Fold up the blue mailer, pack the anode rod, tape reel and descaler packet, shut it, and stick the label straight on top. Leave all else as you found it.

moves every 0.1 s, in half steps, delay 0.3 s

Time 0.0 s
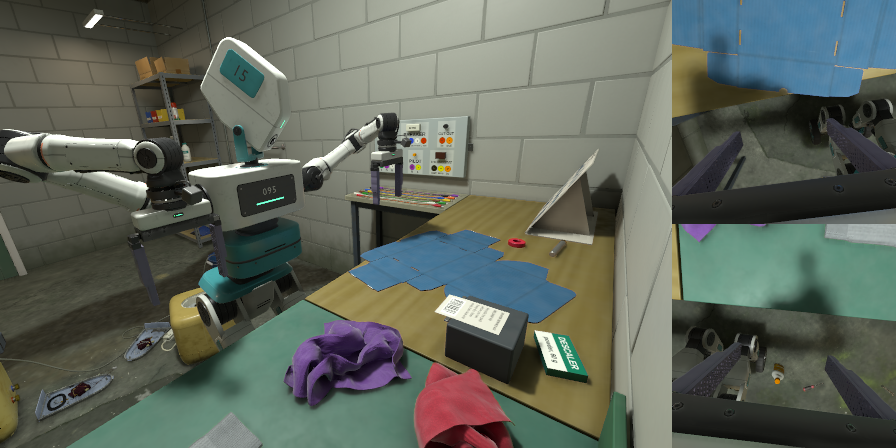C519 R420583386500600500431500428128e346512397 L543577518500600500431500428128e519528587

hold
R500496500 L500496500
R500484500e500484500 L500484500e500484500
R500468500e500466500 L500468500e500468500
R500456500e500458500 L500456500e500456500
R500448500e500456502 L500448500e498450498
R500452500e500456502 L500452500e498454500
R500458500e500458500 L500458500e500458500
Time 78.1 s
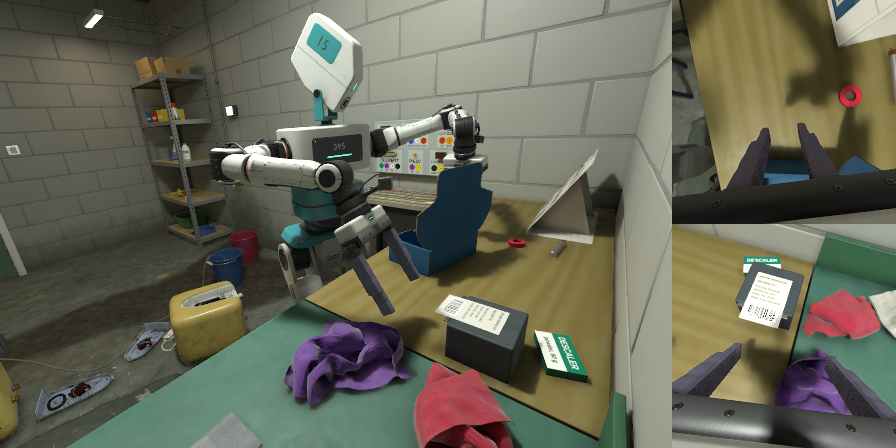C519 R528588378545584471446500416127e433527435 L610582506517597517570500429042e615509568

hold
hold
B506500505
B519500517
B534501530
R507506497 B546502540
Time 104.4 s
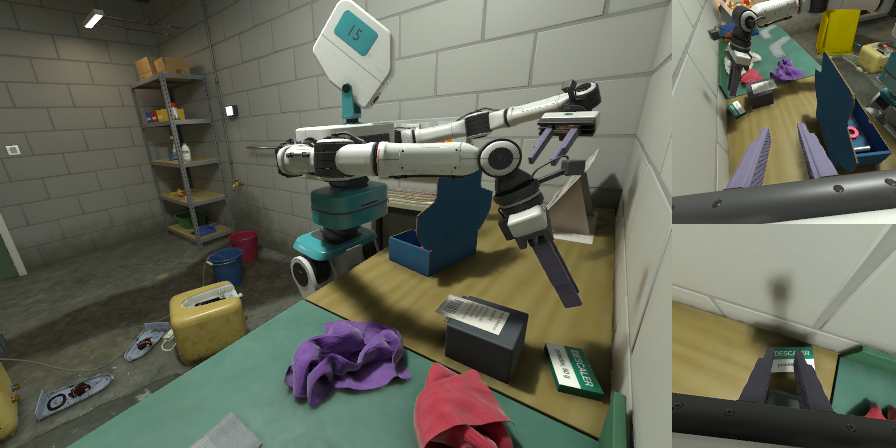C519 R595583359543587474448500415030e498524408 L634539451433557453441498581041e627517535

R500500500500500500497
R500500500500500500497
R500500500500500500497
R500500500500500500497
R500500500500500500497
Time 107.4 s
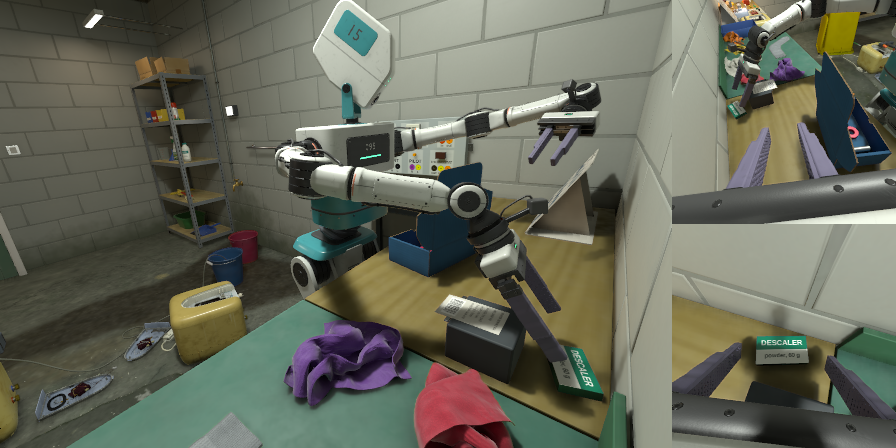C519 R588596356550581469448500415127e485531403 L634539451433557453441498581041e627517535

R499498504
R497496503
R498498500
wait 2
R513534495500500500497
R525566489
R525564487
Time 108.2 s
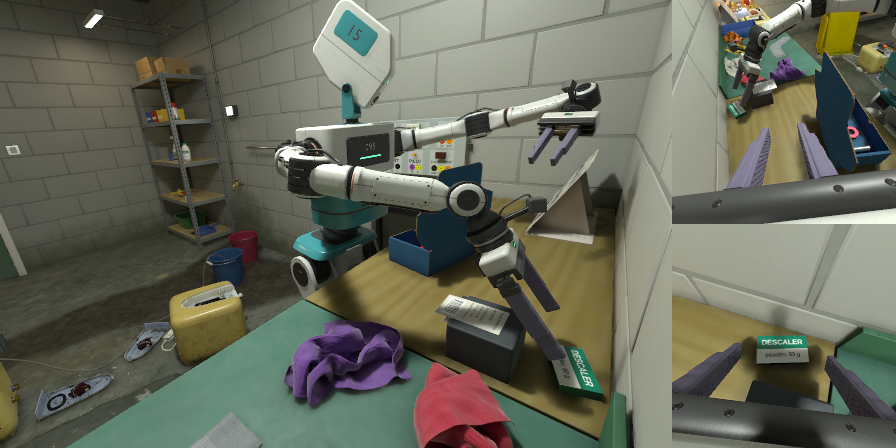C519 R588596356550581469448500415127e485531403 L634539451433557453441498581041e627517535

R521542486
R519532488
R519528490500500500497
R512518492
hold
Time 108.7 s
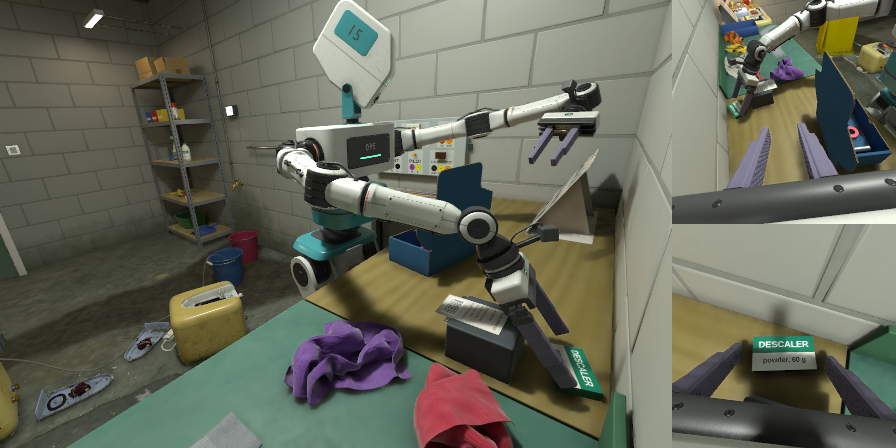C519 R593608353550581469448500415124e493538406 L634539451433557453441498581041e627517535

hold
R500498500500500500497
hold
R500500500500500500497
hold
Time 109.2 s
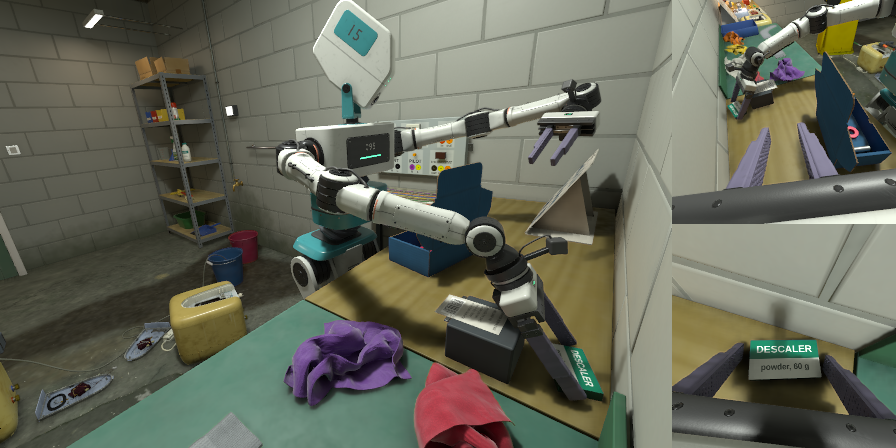C519 R596612352550581470448500415121e498542409 L634539451433557453441498581041e627517535

R500500500500500500497
R500500500
R500500500500500500497
hold
R500500500500500500497
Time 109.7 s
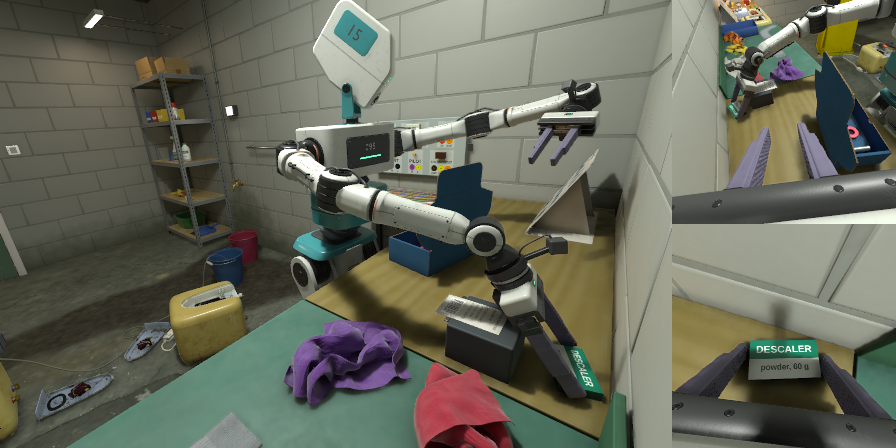C519 R596612352550581470448500415112e499542409 L634539451433557453441498581041e627517535

hold
R500500500500500500497
hold
R500500500500500500497
hold
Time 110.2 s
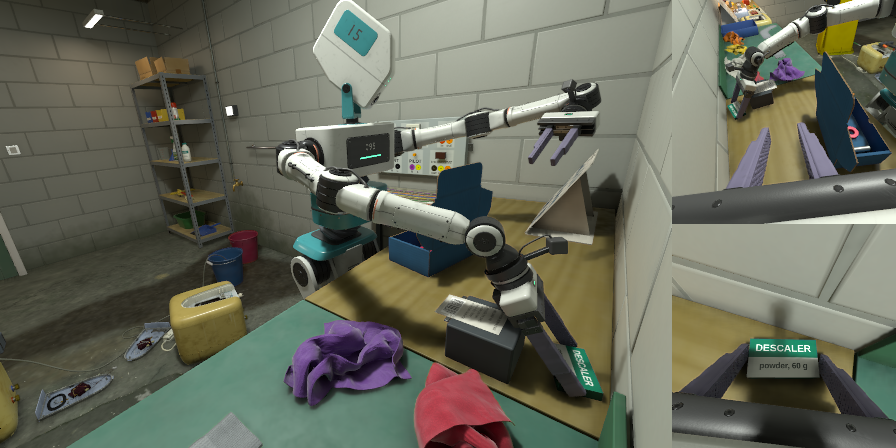C519 R596612352550581470448500415106e499542409 L634539451433557453441498581041e627517535

R500500500500500500497
hold
R500500500500500500497
R500500500500500500497
R500500500500500500497
hold
R500500500500500500497
R500496500
R498474502
R495444505
R490420508
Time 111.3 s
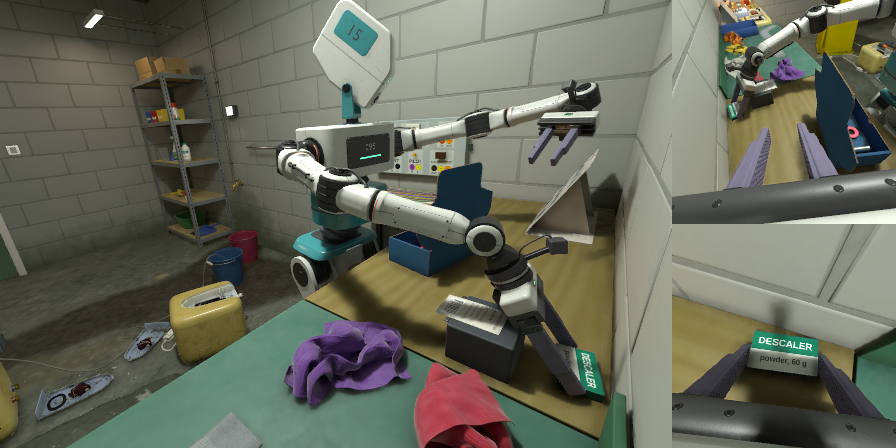C519 R596612352550581470448500415101e499542409 L634539451433557453441498581041e627517535

R483406511
R479398512
R481404514
R488442510
R497482503500500500500
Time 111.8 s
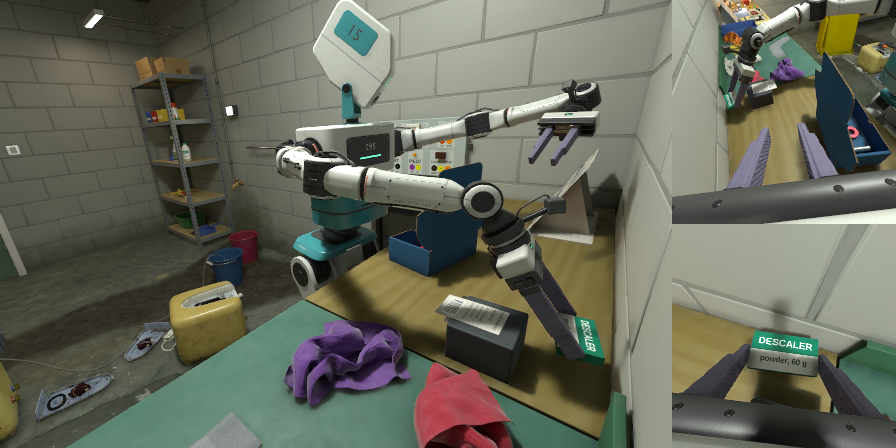C519 R593593354550581469448500415101e492532405 L634539451433557453441497581041e627517535

hold
hold
R500500500 B499500500
B491500500
B477500500
B462500500
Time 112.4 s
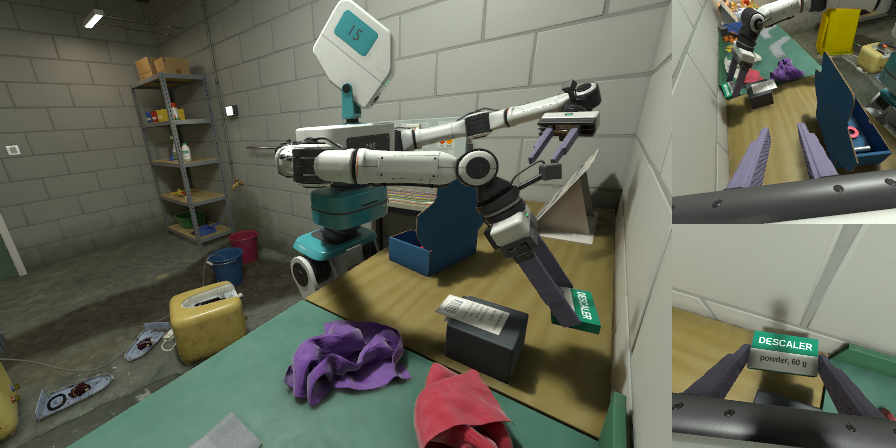C519 R591582355550581469448500415101e487526404 L634539451433557453441497581041e627517535

B451500500
R498496502 B448500500
B452500500
B461500500
B475500500
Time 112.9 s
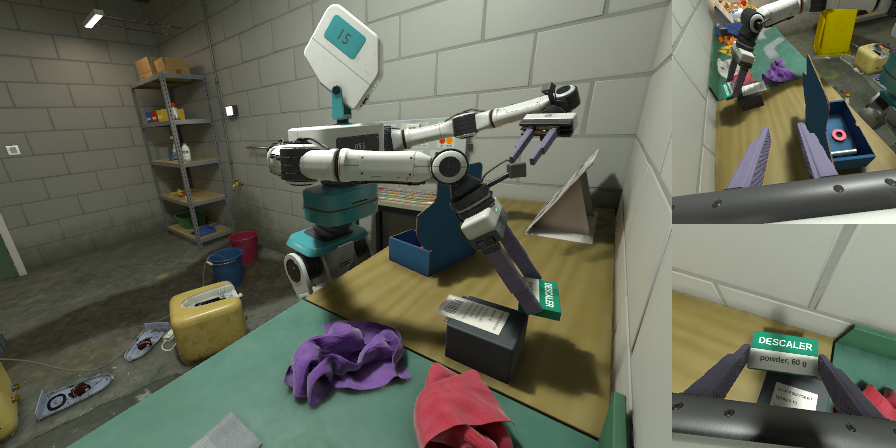C519 R583583364550581470448500415101e477526415 L626539460433557453441497581041e617517546

hold
hold
hold
hold
hold
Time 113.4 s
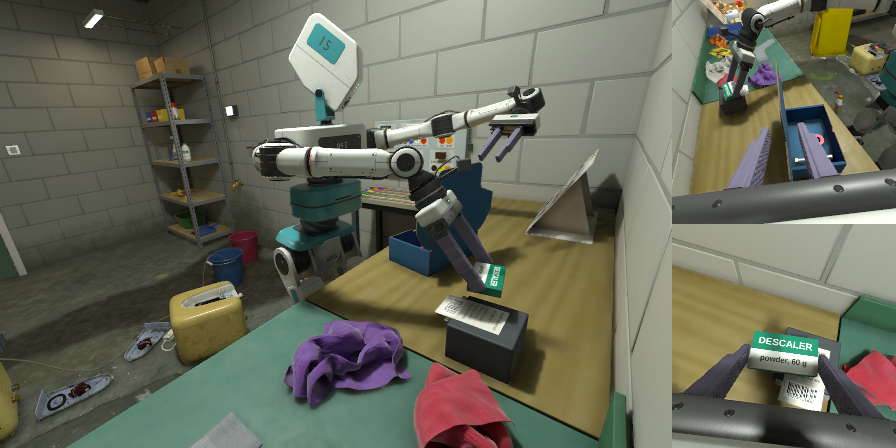C519 R568582380550581469448500415101e465526429 L611539477433557453441498581041e605517560

hold
hold
hold
R493498505
R465500527500504500500
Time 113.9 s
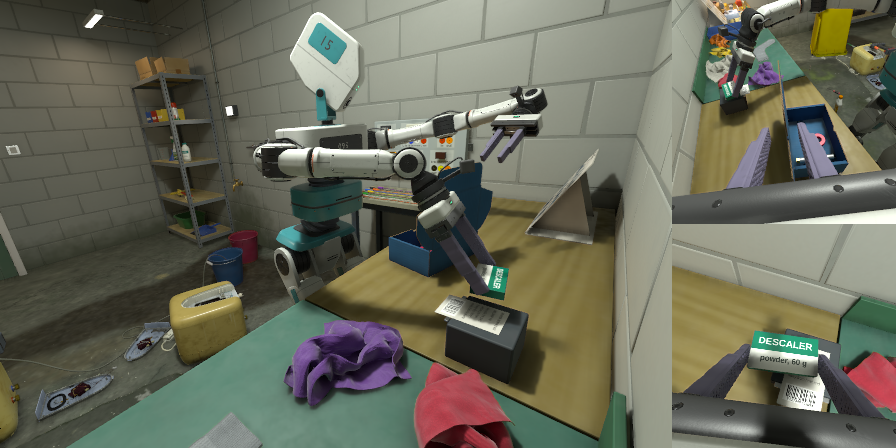C519 R569583379550581469448500415101e466526428 L612539476433557453441498581041e605517559

R432500551500508500500
R417498564500508500500
R416500566500508500500
R420502567502508500500
R424500570502508500500
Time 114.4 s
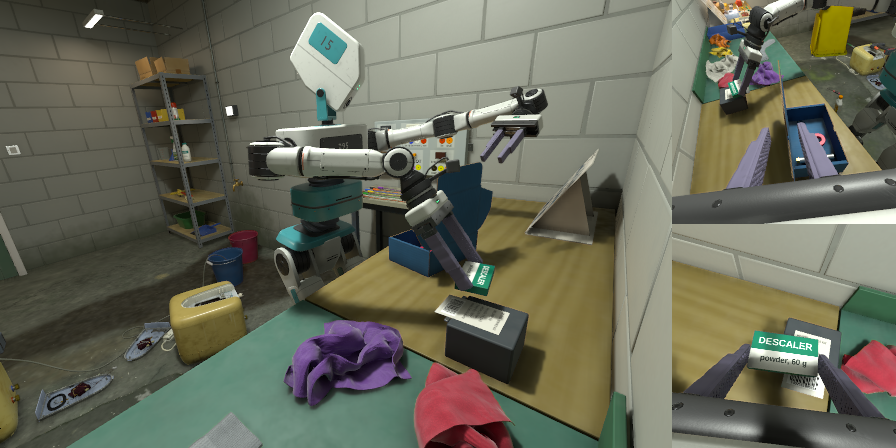C519 R562583385549581468445499416101e456524426 L612539476433557453441497581041e605517559

R427500574502508500500
R432502579502510500500
R437500583502510502500
R443500584500508502500e470494506
R451502586500508500500e485492505
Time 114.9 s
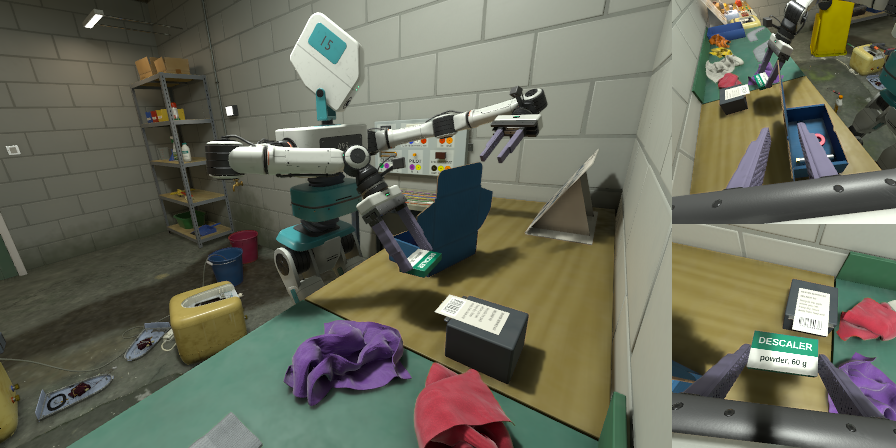C519 R540582405547581464439500421101e433522426 L612539476433557453441497581041e605517559

R459502587502508500500e500494502
R478502583502508502500e529490496
R500502576502508502500
R522504570502508500500
R539506564500508500500
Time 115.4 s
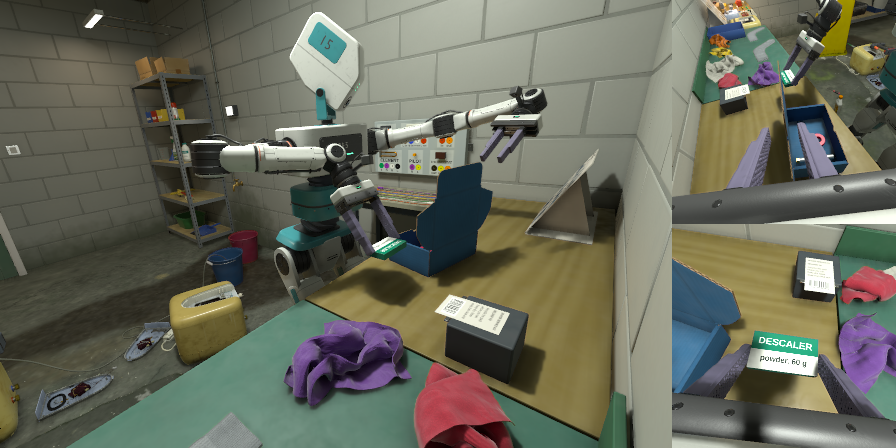C519 R525583428544580460432500426101e426521427 L612539476433557453441498581041e605517559

R560506556500508500500
R577506549502508500500
R588506548502508500500
R592508546500508500500
R592508546500508500500
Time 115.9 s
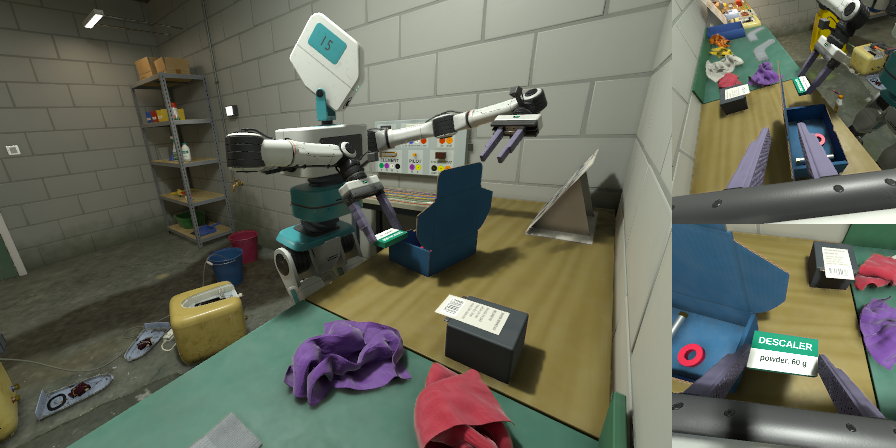C519 R533584446540581456426500432101e451519426 L612539476433557453441498581041e605517559

R592506546500508498500
R593506544500506498500
R585506541500506498500
R552502525
R517500508
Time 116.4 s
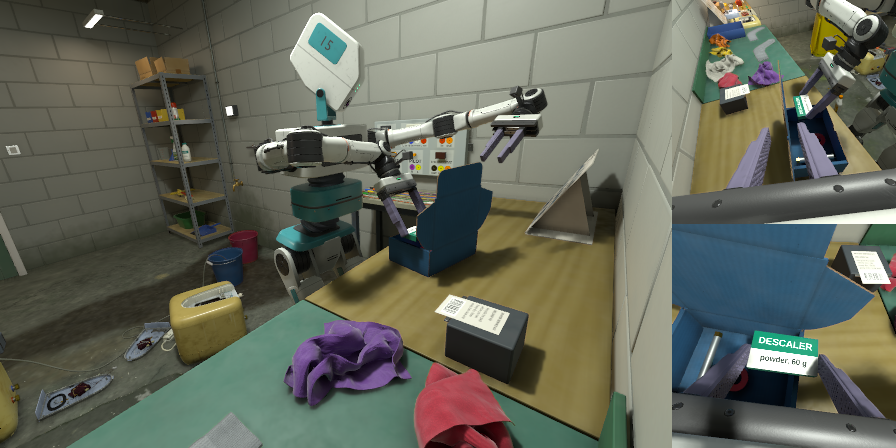C519 R558586459535581454421500439101e483520437 L612539476433557453441498581041e605517559

hold
hold
hold
hold
R500500498
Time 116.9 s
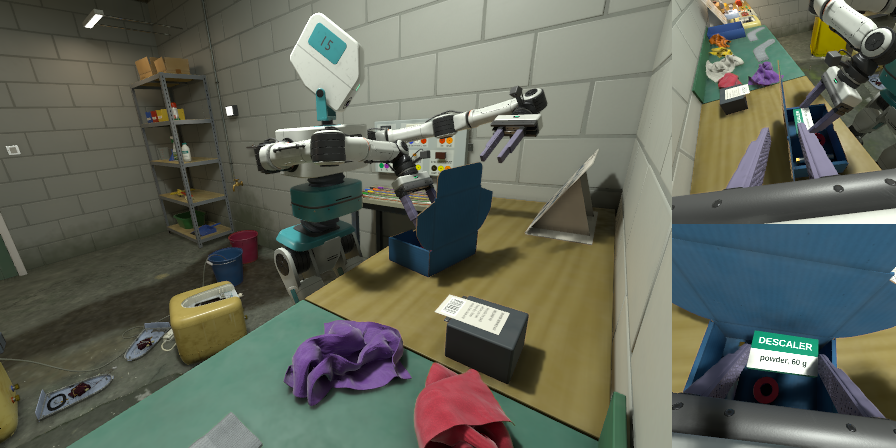C519 R570587465534581453419500442101e494521444 L612539476433557453441498581041e605517559

hold
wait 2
R506532493
R509564488
R511574488498500500500
R510572490
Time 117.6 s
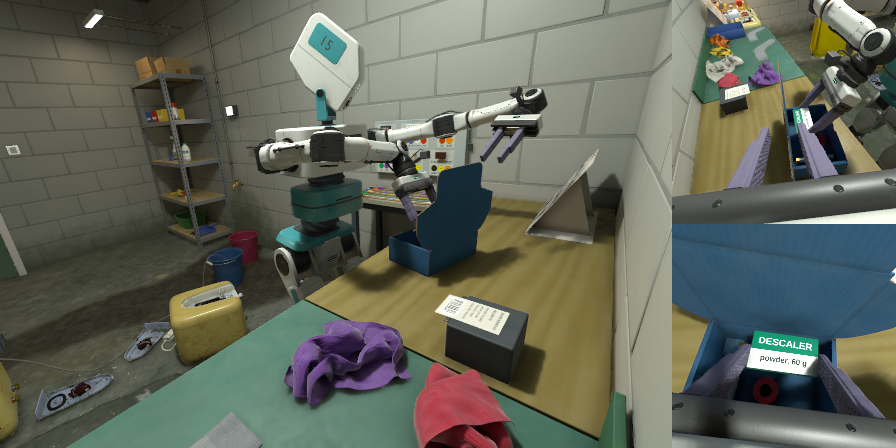C519 R570587465535581453419500441101e494521444 L612539476433557453441498581041e605517559

R508562491500500500500
R506548493
R503534497
R500524500500500500510
R498512500
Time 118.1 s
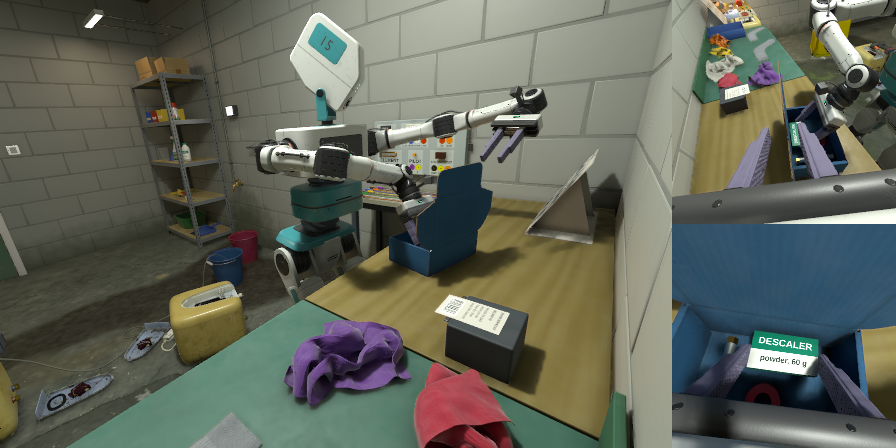C519 R573607461534581452419500442101e496531445 L612539476433557453441498581041e605517559

hold
R500500500
hold
hold
R485464523
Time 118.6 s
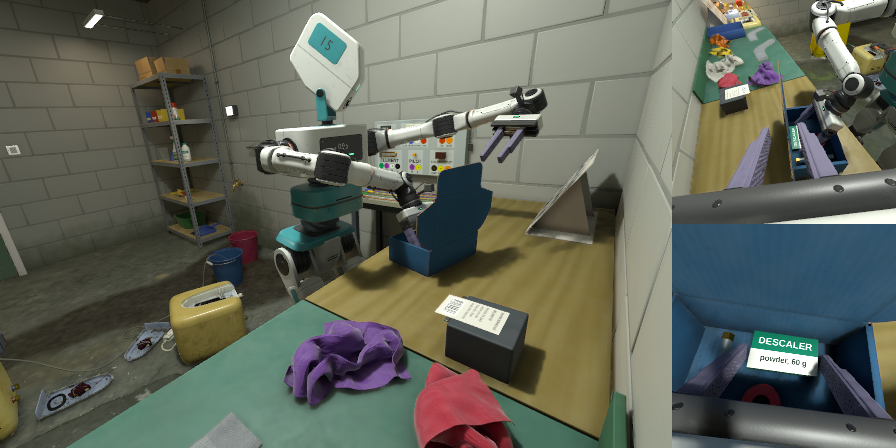C519 R573611461534581452419500442111e496534446 L612539476433557453441498581041e605517559

R468426544
R462412551
R463416547500502500500
R462426535504506499500
R459440520508512500500
R458460497515522499500
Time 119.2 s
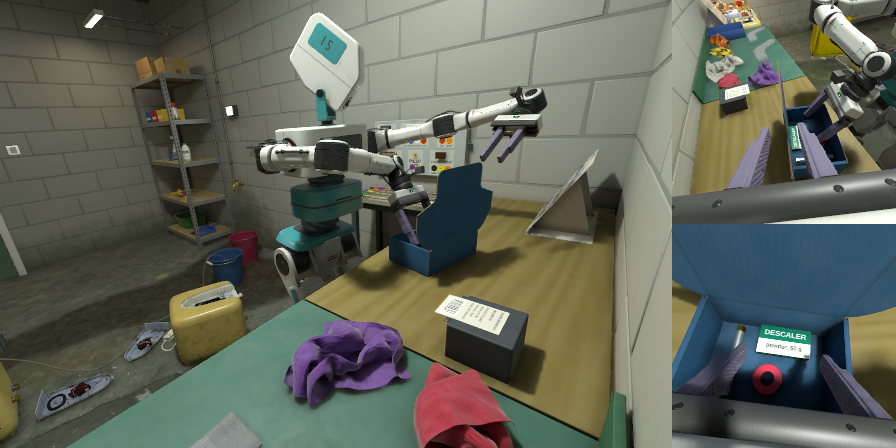C519 R566596470535581452419500441111e496527446 L612539476433557453441498581041e605517559

R458474479519528498500
R455480470521530498500
R455482472523530499500
R457484472523530499500
R457482472521530498500
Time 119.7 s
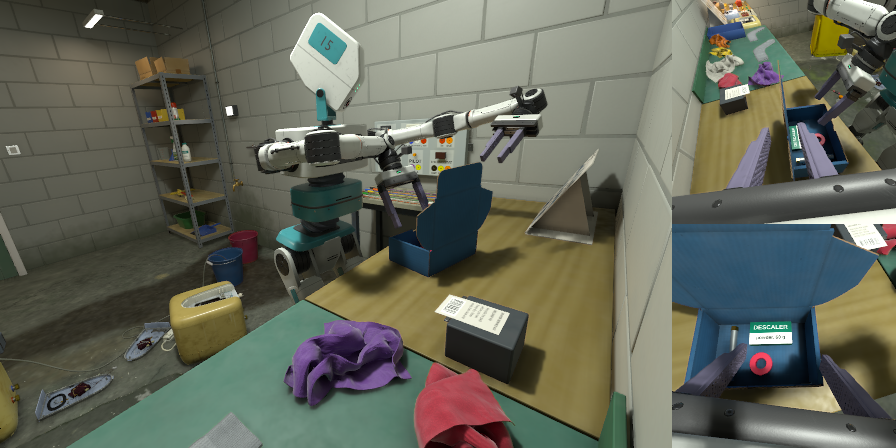C519 R555583471528586457410508457111e491521442 L612539476433557453441497581041e605517559

R455482472521530498500
R457482472521530498500
R459482471521530498500
R461482471521532496500 L497502497500500500475
R467482471521532496500 L473516484
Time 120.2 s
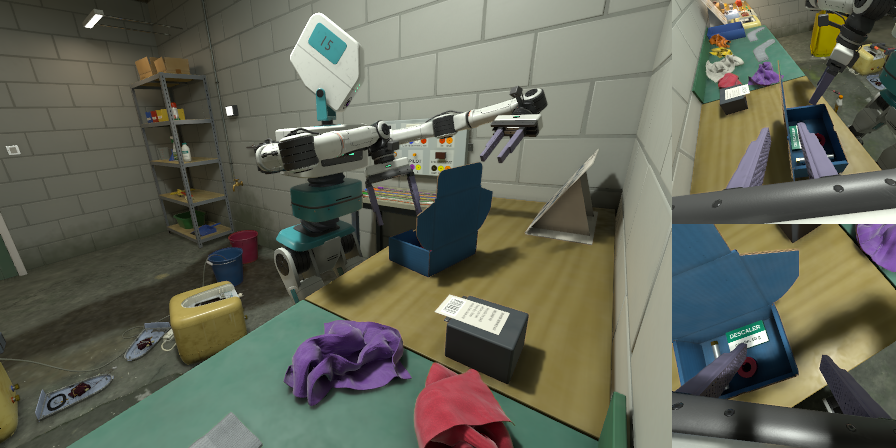C519 R544579464520593468402516485111e477522433 L612539476433557453441498581041e605517559

R474480470521530498460 L447530470500502500500
R484480470521530498460 L448534468
R493482468521530498460 L459530473
R501482467521530498500 L466530476
R509480467521530496460 L470528477498500500484
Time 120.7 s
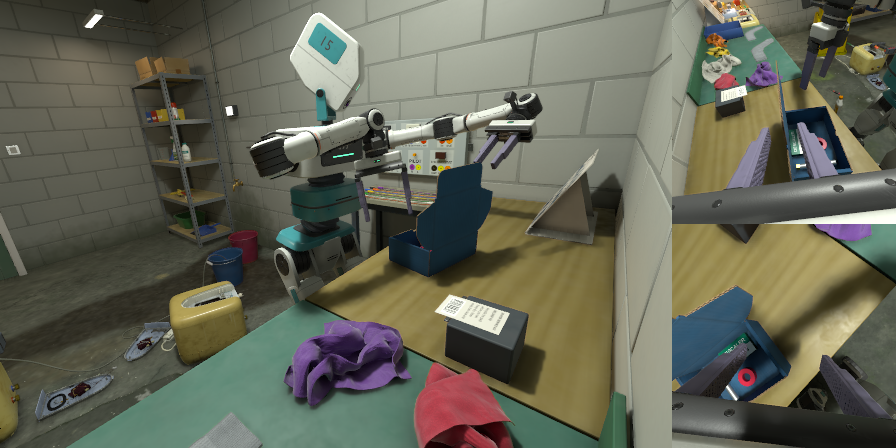C519 R534573456516597483403519518111e462523427 L606543472433558454442497581041e607519562

R518478465519530496460 L481516486
R524480464519530496500
R532480464521530496500
R537480463521530496500
R537480463521530498500
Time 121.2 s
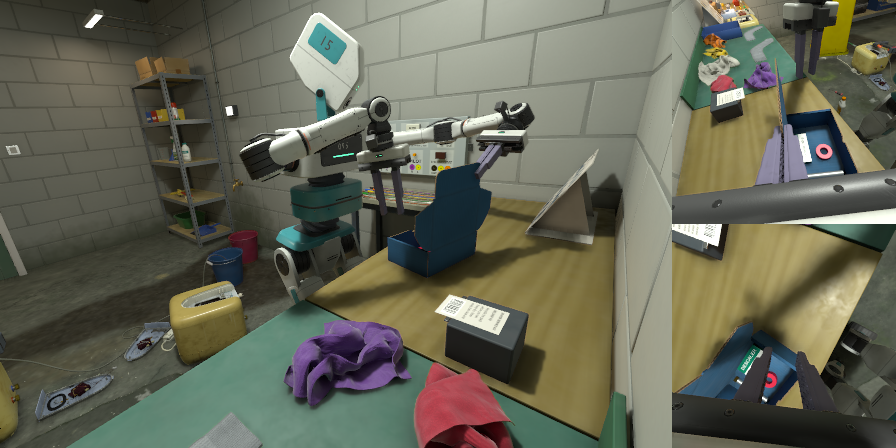C519 R535567446516599500415513551035e456524426 L597549466433557453442499581002e607523563

R537480463519530498500
R537480463519530496500
R534480466519528496500
R521488478511516496500
hold
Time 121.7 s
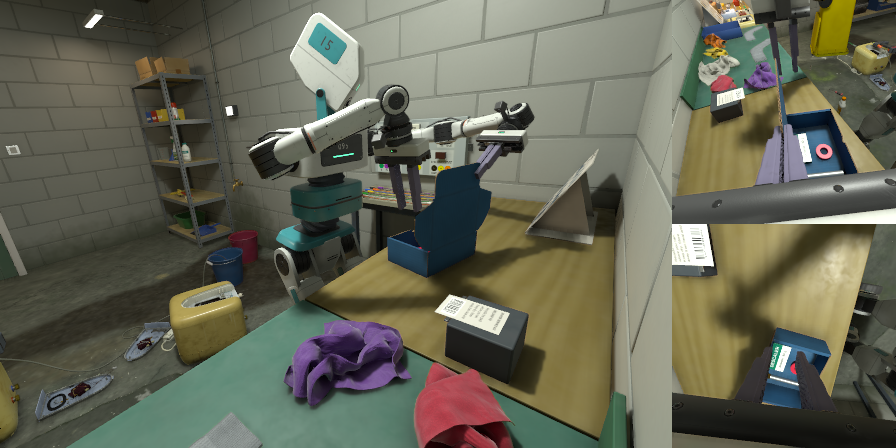C519 R545561435520597515434502575036e461524427 L597549466433557453442499581002e607523563

hold
hold
L498510502490500492500
L495514505477500483500
L494514509472500478500
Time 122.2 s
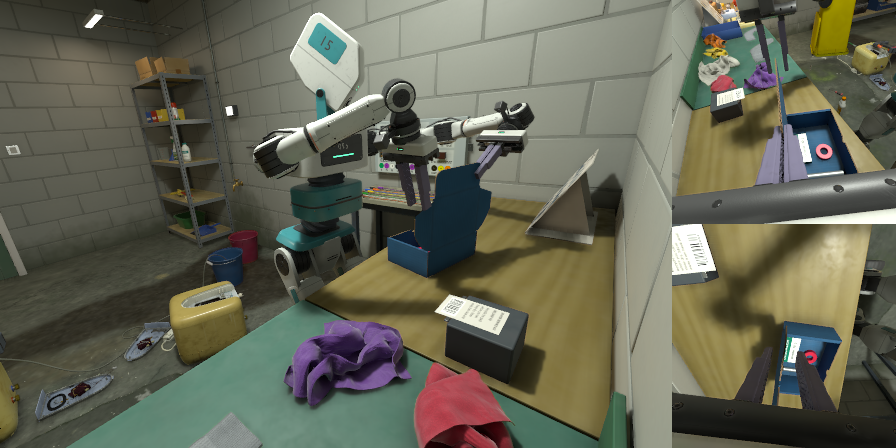C519 R549559432524595520442497581036e464523428 L597549466433557453442499581002e607523563

L494516507472500478500
L497516505472500480500e505516560
L496516507470500479500e503512560
L496518507470500477500e502520558
L497518505472500480500e501526551
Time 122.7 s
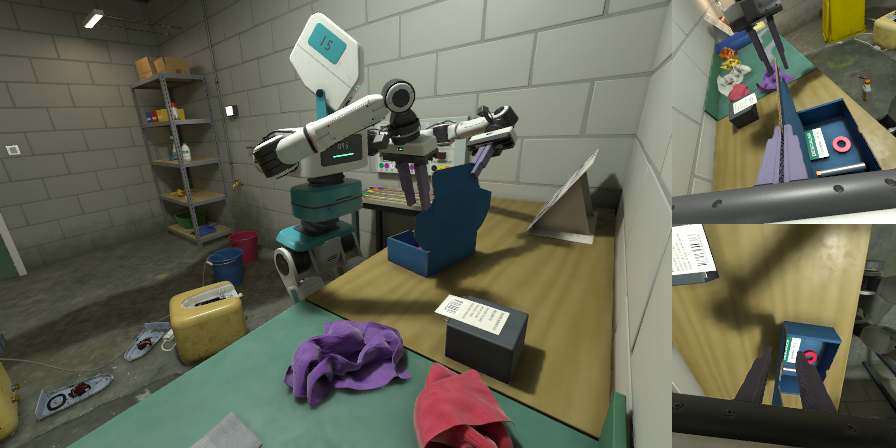C519 R549559432524595520442498581036e464523428 L596549468442555440444526578002e610526576

L497518505472500480500e495524550
L497518505472502480500e495524544
L497518505472502480500e493524541
L497518505472500480500e492524539
L497520503472500480500e492520539
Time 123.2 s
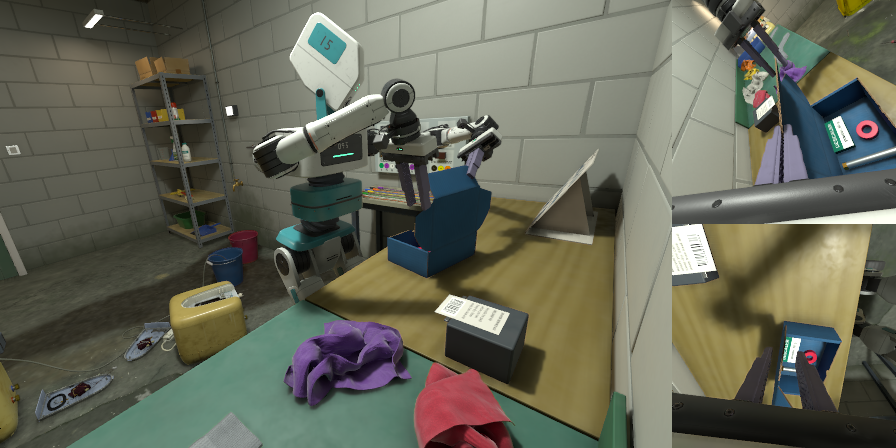C519 R549559432524595520442498581036e464523428 L594550470452548426451555568002e610530591

L499520504472500480500e491524531
L499520504474502480500e490530527
R502498498500502500500 L497518503474502480500e490524527
L497518503472502480500
L498518502474500480500
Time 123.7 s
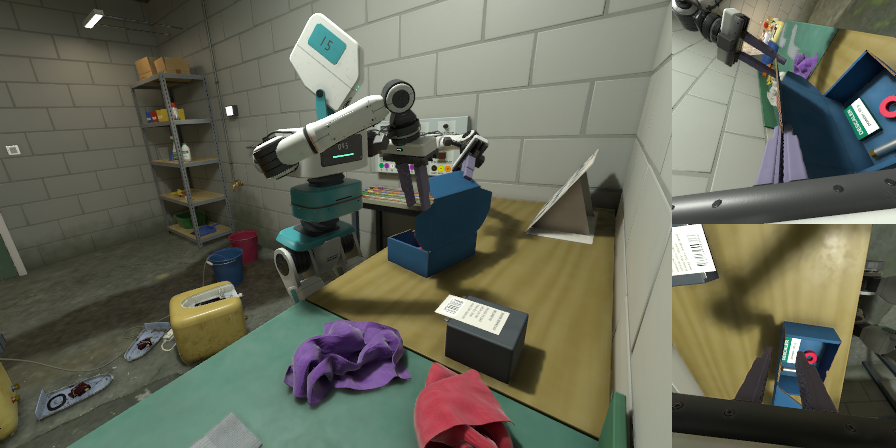C519 R549559432524595520442498581036e464523428 L593553471461532414467583545002e608536603

R500500500 L500518500474500480500e487548514
L502518500472500480500e484558509
L502518500472500480500e480564506
L500516500474500480500e475572501
L500514498474500480500e471580494
